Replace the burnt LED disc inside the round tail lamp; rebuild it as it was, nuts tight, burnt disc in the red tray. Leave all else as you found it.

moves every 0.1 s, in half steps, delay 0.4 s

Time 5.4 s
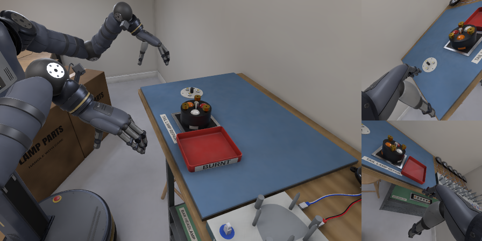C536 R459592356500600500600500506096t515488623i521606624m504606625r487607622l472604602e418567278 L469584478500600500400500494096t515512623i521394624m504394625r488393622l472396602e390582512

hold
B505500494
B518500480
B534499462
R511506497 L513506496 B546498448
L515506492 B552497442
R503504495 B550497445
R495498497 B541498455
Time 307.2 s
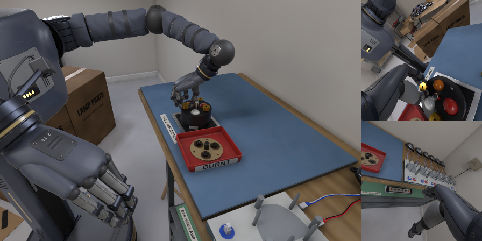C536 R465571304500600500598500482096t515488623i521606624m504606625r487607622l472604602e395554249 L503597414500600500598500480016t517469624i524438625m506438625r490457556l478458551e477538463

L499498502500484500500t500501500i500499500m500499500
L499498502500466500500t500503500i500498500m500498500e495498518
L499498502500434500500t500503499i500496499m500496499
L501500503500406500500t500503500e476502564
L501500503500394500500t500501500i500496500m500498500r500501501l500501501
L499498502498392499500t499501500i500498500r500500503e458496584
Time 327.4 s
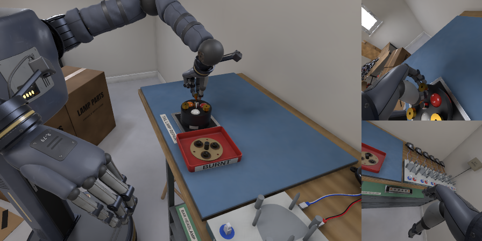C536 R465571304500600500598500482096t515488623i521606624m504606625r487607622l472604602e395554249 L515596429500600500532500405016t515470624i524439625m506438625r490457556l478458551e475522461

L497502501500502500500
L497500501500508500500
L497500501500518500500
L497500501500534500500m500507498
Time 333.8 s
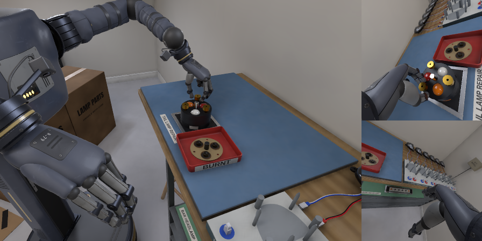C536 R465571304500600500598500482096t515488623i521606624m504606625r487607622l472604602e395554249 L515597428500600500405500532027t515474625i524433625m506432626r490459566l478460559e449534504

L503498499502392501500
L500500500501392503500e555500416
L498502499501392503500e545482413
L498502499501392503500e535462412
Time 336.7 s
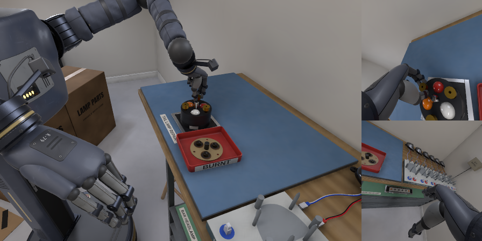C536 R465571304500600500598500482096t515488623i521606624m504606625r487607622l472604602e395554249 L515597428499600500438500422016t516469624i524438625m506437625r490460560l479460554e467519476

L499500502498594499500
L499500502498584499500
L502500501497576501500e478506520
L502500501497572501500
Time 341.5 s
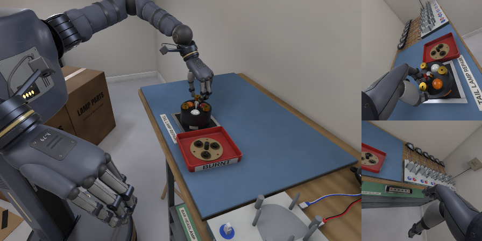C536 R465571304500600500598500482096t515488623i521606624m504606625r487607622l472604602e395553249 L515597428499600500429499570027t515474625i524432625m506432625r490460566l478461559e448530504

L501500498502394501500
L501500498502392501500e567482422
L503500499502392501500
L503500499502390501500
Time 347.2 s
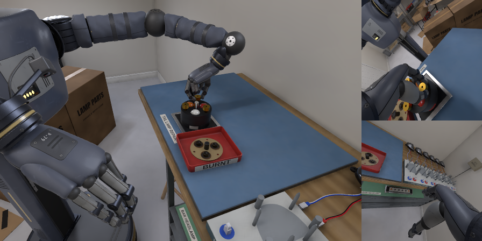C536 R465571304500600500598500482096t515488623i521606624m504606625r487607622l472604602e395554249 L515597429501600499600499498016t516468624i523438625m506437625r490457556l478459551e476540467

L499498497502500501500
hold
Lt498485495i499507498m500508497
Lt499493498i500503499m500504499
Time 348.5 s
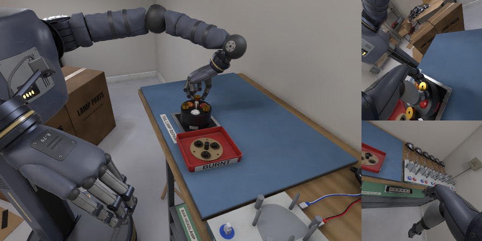C536 R465571304500600500598500482096t515488623i521606624m504606625r487607622l472604602e395554249 L515597428501600500599499486024t516472625i524434625m506434626r490457556l478459551e477538464

L499498502498392499500t499500500r500501506l501501505
L499498502498392499500l501501504e437490587
L503502499499392497500r500499503l501501504
L504504497500392500500r500500502
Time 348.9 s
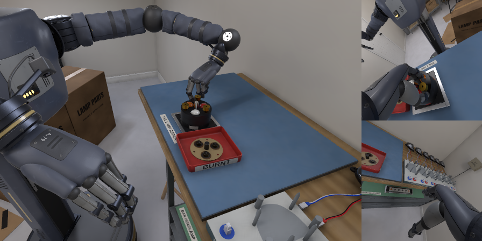C536 R465571304500600500598500482096t515488623i521606624m504606625r487607622l472604602e395554249 L515597428500600501581500559027t516474625i523432625m506432626r490458558l478459552e471539478

L501502498500402500500e445478550
L496498498498416499500r500501501l500500501
L496498500498424499500e470466518
L498498499500428500500r500500501
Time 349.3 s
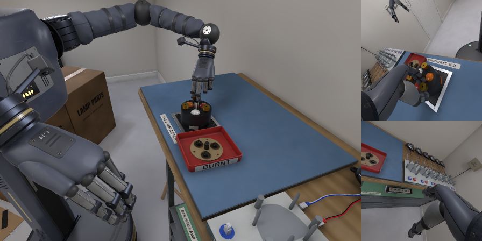C536 R464571305500600500598500482096t515488623i521606624m504606625r487607622l472604602e395554249 L515597429500600501514499599027t515474625i524432625m506432625r490459564l479461558e458537496

L499498497500432500500e487490507
L499500497500434500500e493516510
L500502500500428500500e502526505
L502500501500422500500e514524494
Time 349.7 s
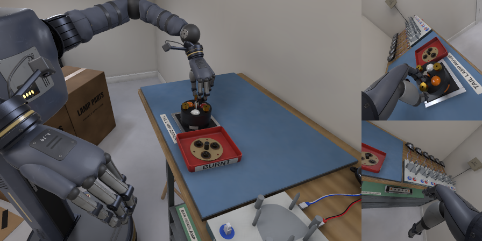C536 R465571304500600500598500482096t515488623i521606624m504606625r487607622l472604602e395553249 L515597429500600500451500587027t515474625i524432625m506432625r490460565l479461559e449532504

L502500501500416500500
L503498499500406500500
L504498497500396500500
L501500498500392500500e566486429
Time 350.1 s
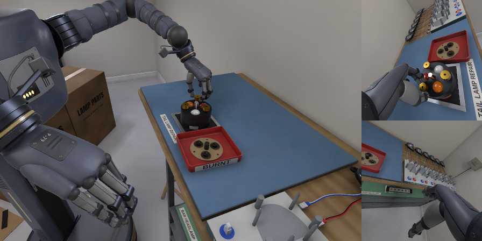C536 R465571304500600500598500482096t515488623i521606624m504606625r487607622l472604602e395553249 L515597428500600501415499552027t515474625i524432625m506432625r490460566l479461559e448533505

L500502500502392501500
L502500501502392501500e562492415
L501500498501392503500
L499500497501392503500e545482413
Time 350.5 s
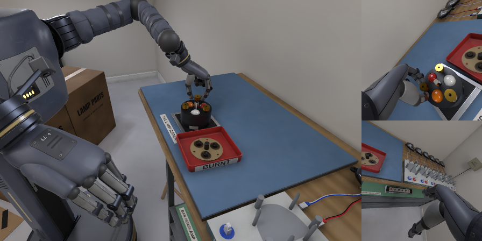C536 R465571304500600500598500482096t515488623i521606624m504606625r487607622l472604602e395554249 L515597428500600499401500487027t515474625i524432625m506432625r490460566l479461559e456533498

L498502499501392503500e535460410
L502498501502392501500e526456416
L500498500502396501500e519472429
L500498500502414501500e512484447
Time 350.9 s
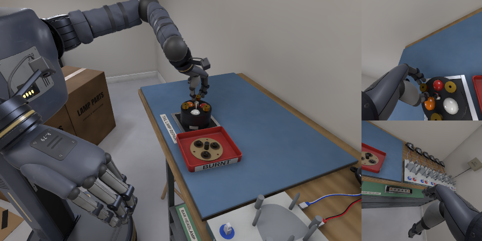C536 R465571304500600500598500482096t515488623i521606624m504606625r487607622l472604602e395553249 L515596428500600499440499420027t515474625i524432625m506432625r490460566l479461559e469532481

L502498501500436500500
L502500501500466500500
hold
hold
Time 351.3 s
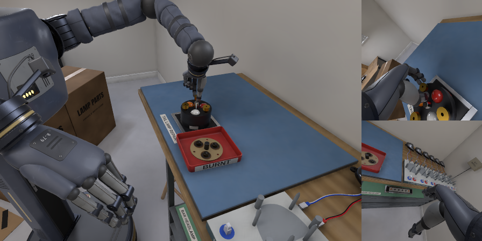C536 R465571304500600500598500482096t515488623i521606624m504606625r487607622l472604602e395553249 L515597428500600500515500401027t515474625i524432625m506432625r490460566l479461559e474525464

hold
Lt500494500i500505500m500505500
hold
L499500502498502499500t500494500i500505500m500506500
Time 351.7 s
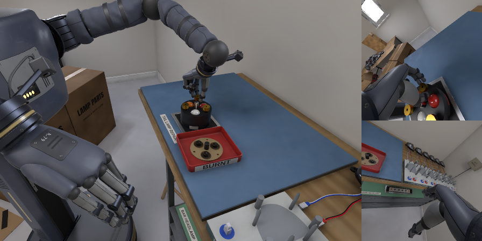C536 R465571304500600500598500482096t515488623i521606624m504606625r487607622l472604602e395554249 L515597428500600500543500410027t515474625i524432625m506432625r490460566l479461559e476525460

Lt500499500i500505500m500503500
L500500500500502500500t500495499i499502500m500502499
L500500500500506500500t501488497i499503499m500504498r500500498l500500499
L500500500500518500500t502482494i499506497m500507496r500500497l501500497
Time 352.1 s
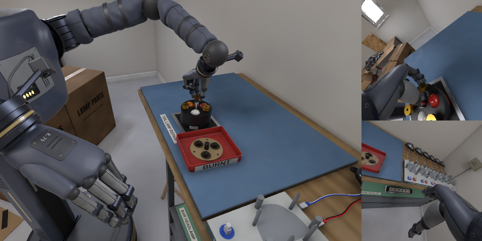C536 R465571304500600500598500482096t515488623i521606624m504606625r487607622l472604602e395554249 L515597428500600500543500410020t515471625i524436625m506435626r490460566l479461559e476525460

L500500500500534500500t502481494i499508497m500508497r500500497e495486506
L499498502500564500500t501481494i499509497m500509497r500500497l501499497
L499498502500592500500r500500497
L499500502500604500500t500482494r500500497l500500498e475474548
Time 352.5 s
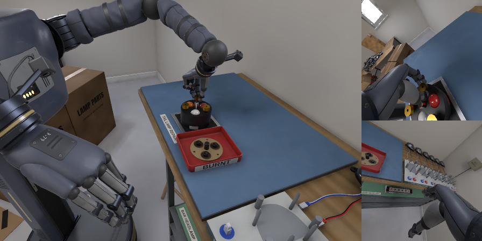C536 R465571304500600500598500482096t515488623i521606624m504606625r487607622l472604602e395554249 L515597428500600500541499409018t515470625i524438626m506437626r490460566l479461559e475525461

L497498501500606500500r500500497l500500498
L497498501500606500500
L499500502500606500500r500499497l500499498e459512587
L499500502498606499500
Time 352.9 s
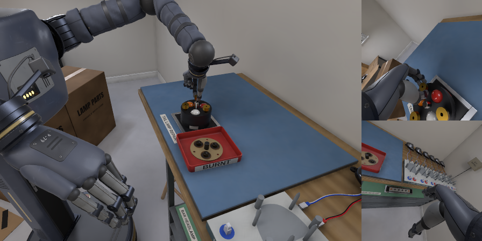C536 R465571304500600500598500482096t515488623i521606624m504606625r487607622l472604602e395554249 L515597428500600500497500400016t516469625i524438625m506437626r490460562l479460555e473522465

L499500502498606499500
L499498502498606499500r499499499l500499499e439546592
L500498500498604499500
L502498501498596499500
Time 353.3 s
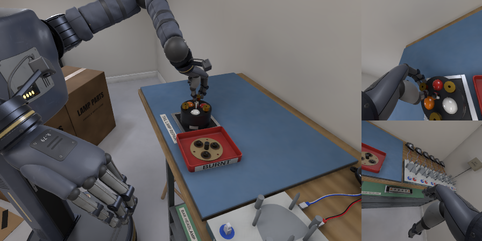C536 R465571304500600500598500482096t515488623i521606624m504606625r487607622l472604602e395554249 L515597428499600500427500432016t515469625i524438625m506437626r490459558l479460553e466520480

L499498502498586499500r500499499
L500498500500580500500e475508523
L502498501500574500500
L502498501498570499500
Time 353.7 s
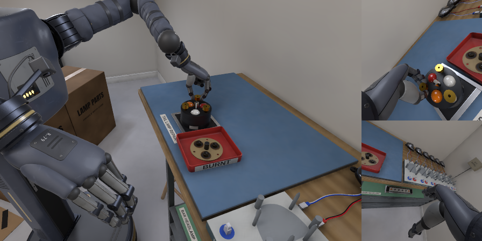C536 R465571304500600500598500482096t515488623i521606624m504606625r487607622l472604602e395553249 L515597428499600501400499504016t515469625i524438625m506437626r490458557l478459552e454528499

L502498501498570499500e502536505
L502498501498572499500e513548498
L502498501500576500500e521554491
L503498499500584500500
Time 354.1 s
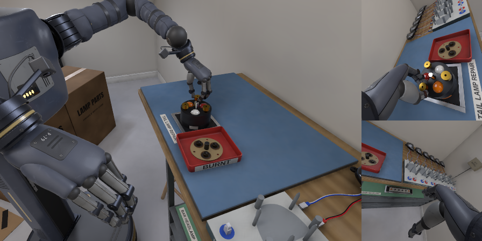C536 R465571304500600500598500482096t515488623i521606624m504606625r487607622l472604602e395553249 L515597428499600501420499560016t515469625i524438625m506437626r490458556l478459551e448530504

L503498499500596500500
L501498498500604500500
L501498498500608500500
L501498498500610500500
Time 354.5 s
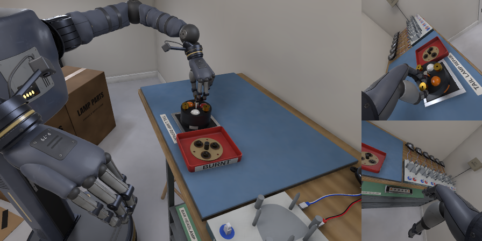C536 R465571304500600500598500482096t515488623i521606624m504606625r487607622l472604602e395554249 L515597429500600501461499592016t515469625i524438625m506437626r490458556l478459551e450539504

L501500498501610498500e563496409
L499500497503608499500
L499498497503608499500e547486410
L499500497504608500500
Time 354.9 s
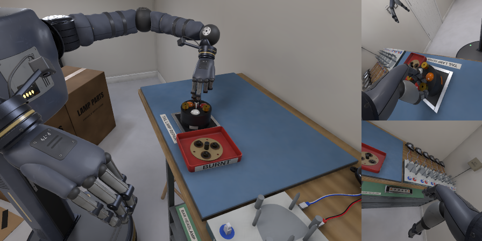C536 R465571304500600500598500482096t515488623i521606624m504606625r487607622l472604602e395553249 L515597429500600500533500594016t516469625i525438625m506437626r490458556l478459551e461544493

L501498498504608500500e528472424
L500498500503596499500
L500498500503576499500e511470461
L500500500504548500500t498482494
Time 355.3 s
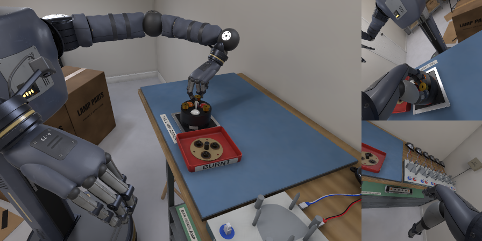C536 R465571304500600500598500482096t515488623i521606624m504606625r487607622l472604602e395553249 L515597428501600498590500543016t516469625i525438625m506437626r490458556l478459551e473544475

L500498500504522500500
hold
hold
hold
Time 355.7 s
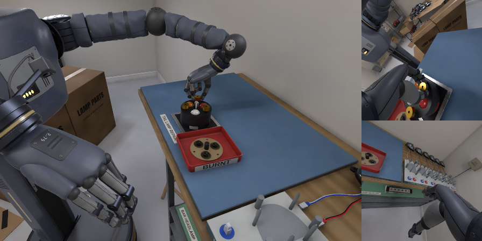C536 R465571304500600500598500482096t515488623i521606624m504606625r487607622l472604602e395553249 L515597428500600498597500476016t516469625i525438625m506437626r490458556l478459551e477539464

L500498500501500498500t499491498i499504499m500505498
L500498500501496498500t501500500i500500501m500501500
L500498500501482498500t500501500i500499500m500499500
L500500500500466500500t500502500i500498500m500497500e498500508
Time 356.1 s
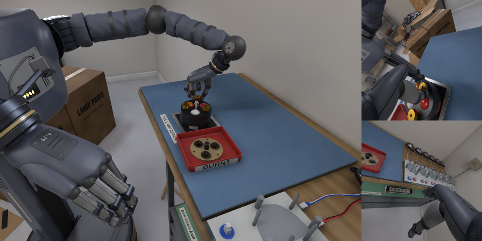C536 R465571304500600500598500482096t515488623i521606624m504606625r487607622l472604602e395554249 L515597428499600499594500467016t516468624i525438625m506437626r490458556l478459551e477538462

L499500502500436500500t500503499i500496499m500497499
L499500502500408500500t500504499i500495499m500496499r500501502l500501502e485506546
L501500503500396500500i499496500m500498500r500503503l500501504
L501500503500394500500t499502500i499499500m500499500r500501506l500501503e468504574
